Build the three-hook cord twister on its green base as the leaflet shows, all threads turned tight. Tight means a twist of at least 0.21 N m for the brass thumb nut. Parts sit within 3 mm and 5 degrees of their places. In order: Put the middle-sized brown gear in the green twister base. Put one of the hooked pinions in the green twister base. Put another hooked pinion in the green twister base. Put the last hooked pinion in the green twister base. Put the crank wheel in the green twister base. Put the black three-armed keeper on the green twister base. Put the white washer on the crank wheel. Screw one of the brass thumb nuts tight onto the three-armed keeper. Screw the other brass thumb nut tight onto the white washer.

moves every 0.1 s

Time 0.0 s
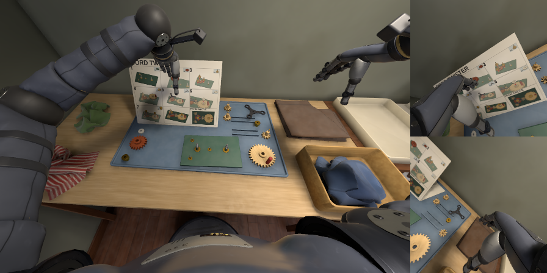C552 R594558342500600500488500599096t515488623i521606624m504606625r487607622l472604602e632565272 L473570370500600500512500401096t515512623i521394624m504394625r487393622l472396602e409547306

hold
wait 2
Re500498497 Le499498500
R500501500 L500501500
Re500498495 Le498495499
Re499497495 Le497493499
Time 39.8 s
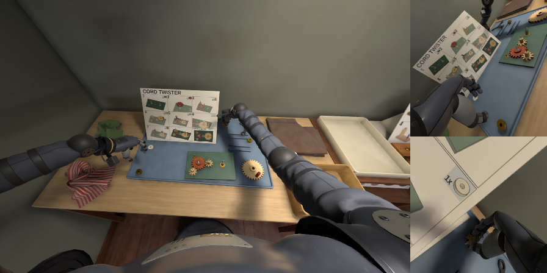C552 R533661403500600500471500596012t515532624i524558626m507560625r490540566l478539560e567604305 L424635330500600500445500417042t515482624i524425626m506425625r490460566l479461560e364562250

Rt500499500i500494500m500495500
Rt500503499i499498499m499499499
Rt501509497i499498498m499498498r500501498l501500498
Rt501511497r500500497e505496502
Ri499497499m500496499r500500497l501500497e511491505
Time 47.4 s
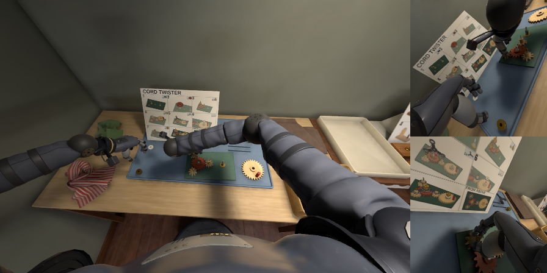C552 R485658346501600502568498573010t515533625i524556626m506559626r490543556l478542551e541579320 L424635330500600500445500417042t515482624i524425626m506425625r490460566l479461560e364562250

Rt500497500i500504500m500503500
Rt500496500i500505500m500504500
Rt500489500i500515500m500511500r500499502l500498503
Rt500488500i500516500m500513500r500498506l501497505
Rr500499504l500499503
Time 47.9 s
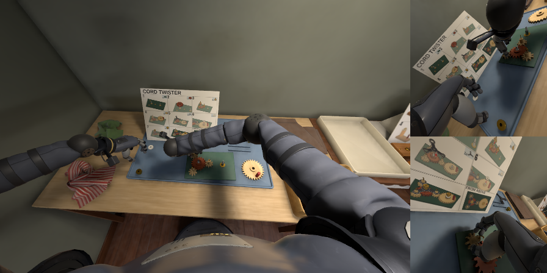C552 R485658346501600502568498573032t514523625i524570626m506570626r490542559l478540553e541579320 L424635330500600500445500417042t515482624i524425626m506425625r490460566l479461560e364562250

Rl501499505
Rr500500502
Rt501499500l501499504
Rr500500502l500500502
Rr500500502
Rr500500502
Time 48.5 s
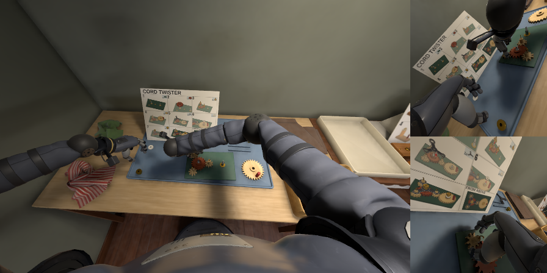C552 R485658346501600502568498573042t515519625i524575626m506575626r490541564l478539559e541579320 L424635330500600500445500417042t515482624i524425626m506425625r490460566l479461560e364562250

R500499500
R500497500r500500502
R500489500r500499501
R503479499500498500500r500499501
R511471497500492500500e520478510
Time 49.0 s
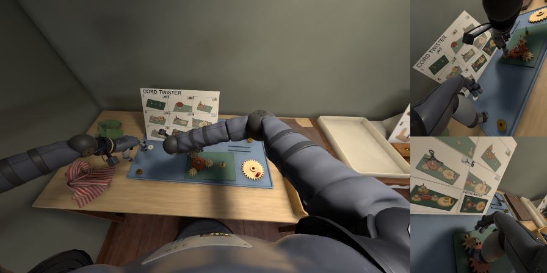C552 R486651345500600502566498575042t515518625i524575626m506575626r490540566l478539559e543577321 L424635330500600500445500417042t515482624i524425626m506425625r490460566l479461560e364562250

R522469495500485500500e534472512
R538478492500474499500e554471510
R551489488499465499500e571470504
R557496486499461499500e580472494
R558499485499460500500e580473483
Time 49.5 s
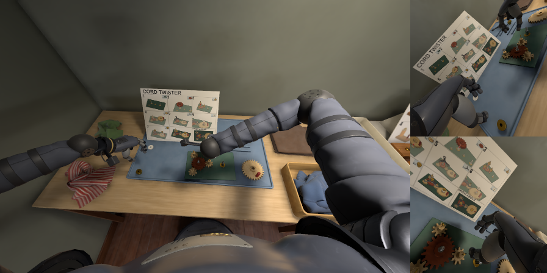C552 R510643340501600502513498599042t515518625i524575626m506575626r490540566l478539559e574561324 L424635330500600500445500417042t515482624i524425626m506425625r490460566l479461560e364562249

R557500484499460500500e581473472
R556500484499461500500
R555500485498462500500e580486445
R553500486499463499500e571491438
R541500490500471500500
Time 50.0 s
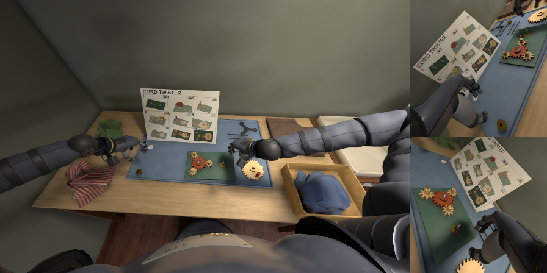C552 R540643331501600501444499583042t515518625i524575626m506575626r490540566l478539559e616551299 L424635330500600500445500417042t515482624i524425626m506425625r490460566l479461560e364562250

R527500494500481501500
R520500497499486500500
R518500497499487499500e509488486
R519501496499487500500e511494483
R520501495499487500500e511501481
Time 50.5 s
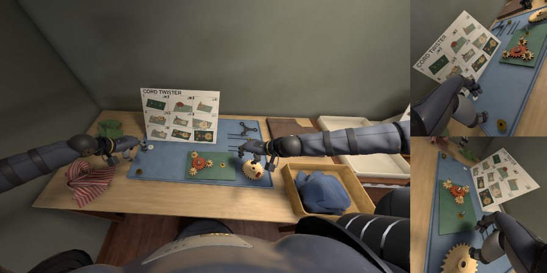C552 R551643328500600500423500564042t515518625i524575626m506575626r490540566l478539559e626545287 L424635330500600500445500417042t515482624i524425626m506425625r490460566l479461560e364562249

R519502496500488500500e511501482
R517504496500488500500e508504485
R515505497500488499500e506502489
R515505496500489500500e505504489
R515505496500489500500e506506488
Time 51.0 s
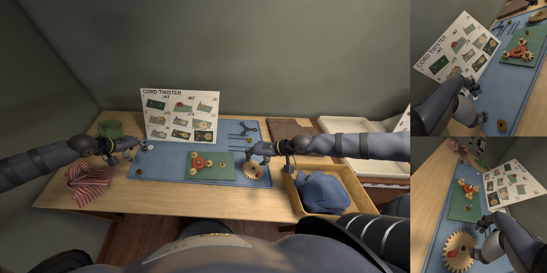C552 R560645326500600500411500546042t515518625i524575626m506575626r490540566l478539559e631547279 L424635330500600500445500417042t515482624i524425626m506425625r490460566l479461560e364562249

R512510497500491500500e503509495
R507516497500495500500e500510502
R502513499500497500500e499508503 Le501497503
R500505500
R500501500500500500500
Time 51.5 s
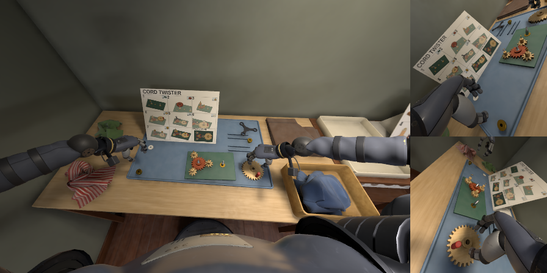C552 R563651326500600500408500539042t515518625i524575626m506575626r490540566l478539559e631551278 L424636330500600500445500417042t515482624i524425626m506425625r490460566l479461560e364561250

hold
hold
R500508501
R500517502e496510507
R500523501e495515508
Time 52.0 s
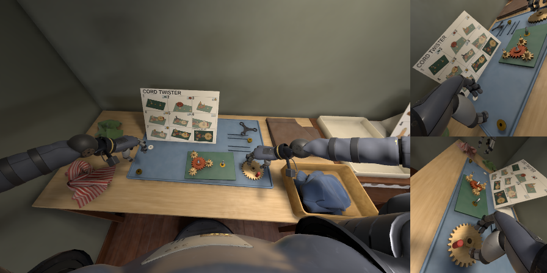C552 R563656326500600500408500540042t515518625i524575626m506575626r490540566l478539559e630553280 L424635330500600500445500417042t515482624i524425626m506425625r490460566l479461560e364561250

R500526500e495518507
R500520500e496514505
R500513499e498509502
R500506500e499507500
hold
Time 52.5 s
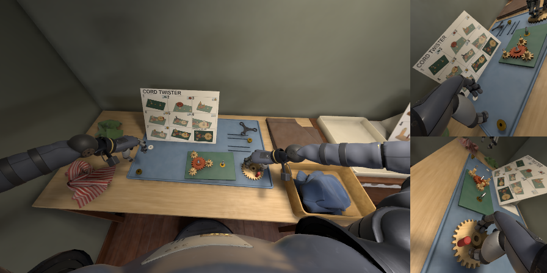C552 R563663326500600500408500540042t515518625i524575626m506575625r490540566l478539559e628560282 L424635330500600500445500417042t515482624i524425626m506425625r490460566l479461560e364561250

hold
hold
Rt500505500i500494500m500495500
hold
Rt500505500i500494500m500494500
Rt500506500i500494500m500494500
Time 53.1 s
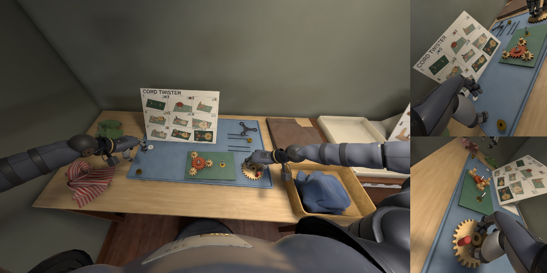C552 R563663326500600500408500540034t515520625i524569626m506569626r490540566l478539559e628560282 L424635330500600500445500417042t515482624i524425626m506425625r490460566l479461560e364561250

Ri500494500m500495500
Rt499506500i500496500m500494500
Rt499507499i499499499m500499499
Rt500506499
Rt500502499i499498499m500498499
Rt500505499i500494499m500495499
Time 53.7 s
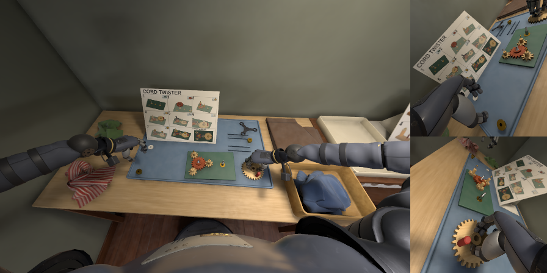C552 R563663326500600500408500540027t515525624i524567625m506566625r490540566l478539559e628560282 L424635330500600500445500417042t515482624i524425626m506425625r490460566l479461560e364561250

Rt501509498i499492499m500493498r500500497l500500498
Rt501513497i499492498m500492497l501500497
R500498499m500494498r500500497
R501490499r500500497l501501497
R500479500t501509498i499495499m500496499r500500497e507494487
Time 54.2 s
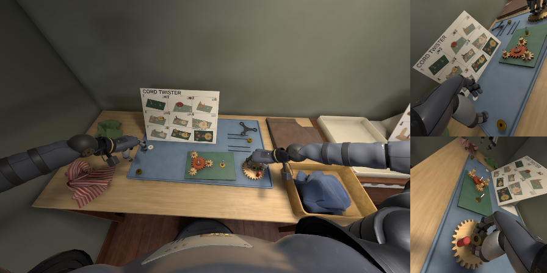C552 R563660326500600500408500540024t515525624i524565625m506564625r490540562l479540555e629559281 L424635330500600500445500417042t515482624i524425626m506425625r490460566l479461560e364561250

R499471500r500500497l500500498e508493484
R497468500500499500500r500500497l500500498e507490486
R492468501500496500500t501510498l500500498e504489493
R483472503499491500500t501512497i499494498m499495498r500501498l500501498e498494505
R469479505499483500500t501513497i499493498m499494498e490499522
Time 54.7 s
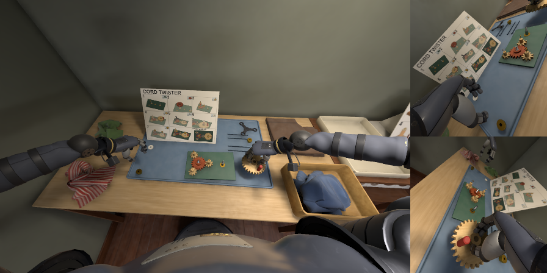C552 R557645327500600500405500530024t515526624i524565625m506564625r491540558l479540552e631554277 L424635330500600500445500417042t515482624i524425626m506425625r490460566l479461560e364561250

R457487507500476500500r499501498l500501499e480502539
R448494509500472500500r499501499l500501499e470505550
R445498509500470500500e463509552
R449500507500472500500r500502499e460510547
R458500505500477500500e463509537
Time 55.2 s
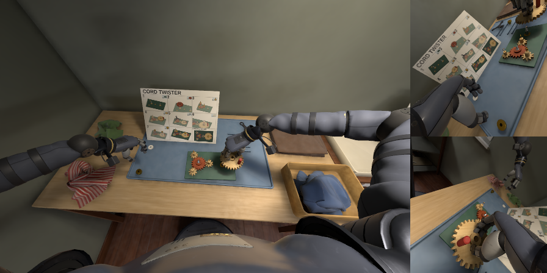C552 R530642331500600500402500478024t515526624i524565625m506564625r490542556l478542551e615557301 L424635330500600500445500417042t515482624i524425626m506425625r490460566l479461560e364561250

R471499504500484501500e472505525
R483499502500491501500e483503514
R493499501
R499500500500499500500
hold
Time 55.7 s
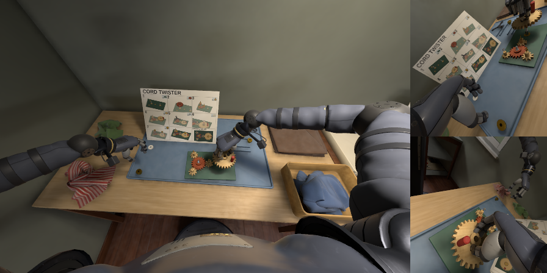C552 R523642332500600500406500466024t515526624i524565625m506564625r490543556l478542551e606559309 L424635330500600500445500417042t515482624i524425626m506425625r490460566l479461560e364561250

R500500499
hold
hold
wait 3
R500508501500498500500
R500516501500497500500t500512497
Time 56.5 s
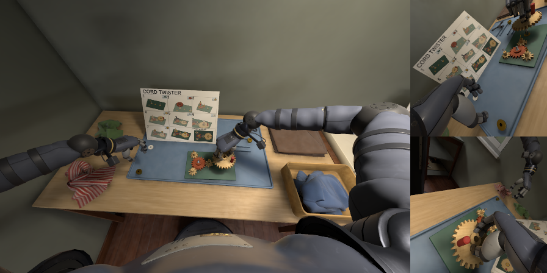C552 R523645332500600500407500464024t515526624i524565625m506564625r490543556l478542551e606560309 L424635330500600500445500417042t515482624i524425626m506425625r490460566l479461560e364561250

R500520501500498500500
R500520500500499500500
R500517500
R500512500
R500508500
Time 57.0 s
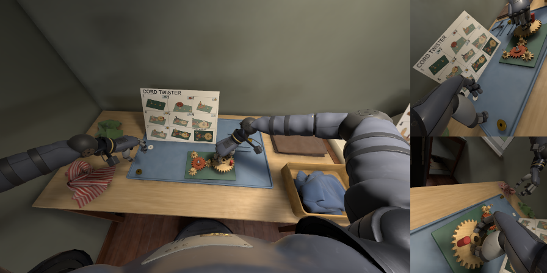C552 R523654332500600499407500463024t515526624i524565625m506564625r490543556l478542551e603566310 L424635330500600500445500417042t515482624i524425626m506425625r490460566l479461560e364561250

R500506500
hold
hold
R501500499
R501499499
